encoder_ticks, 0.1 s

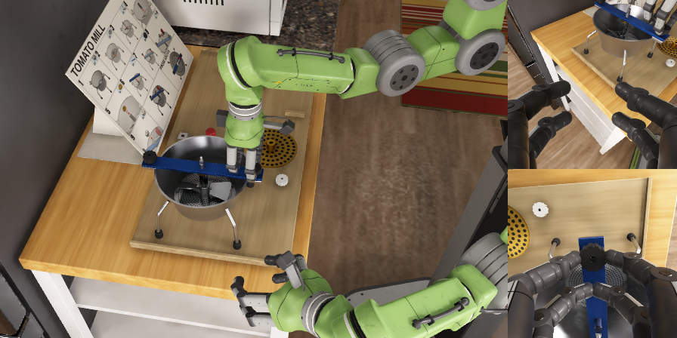R joints -11 -12 89 36 60 -147 3, 508 -117 177, 0 0 -100, 38 92 0, 21, tips 18 -17 146, 18 19 146, -18 5 142, -18 -5 142. L joints 23 -13 56 77 103 -128 72, 535 167 221, 38 -72 -58, -88 -47 0, 44, tips 18 30 146, 18 -30 146, -18 -30 146, -18 30 146. Torso joints 838. Base. Camera 629 595 1003, -12 -64 -76, -98 19 0
1925,1906,3061,2459,2727,370,2082,21,18,-17,146,18,19,146,-18,5,142,-18,-5,142,2310,1897,2683,2919,3215,587,2873,44,18,30,146,18,-30,146,-18,-30,146,-18,30,146,838,0,0,2048

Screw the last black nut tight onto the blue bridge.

1931,1875,3084,2469,2732,364,2405,6,19,2,138,18,-7,134,-18,-9,135,-18,8,135,2310,1896,2684,2919,3216,586,2873,45,18,31,146,18,-30,147,-18,-30,147,-18,30,147,838,0,0,2048
